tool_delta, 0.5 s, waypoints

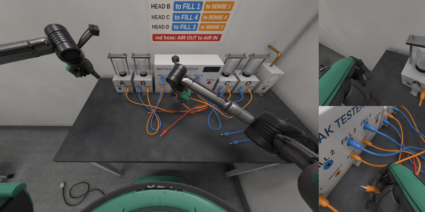R 89 435 419, -35 88 31, 94 33 14, 1, tips 17 35 105, 19 57 107, 7 45 62, -10 43 56, -22 42 50. L -297 303 423, 16 96 21, 82 -1 -58, 14, tips 17 -27 106, 17 -67 107, 7 -44 74, -10 -40 66, -21 -39 60. Base. Head 0 47. Camera 1350, 0 78 63, 100 0 0

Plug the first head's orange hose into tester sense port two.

R514508539495507518499t502511495i502488494m500500499r500501499l500501499 L500500500500500500501t500500500i500500500m500500500r500500500l499500500 B500500500
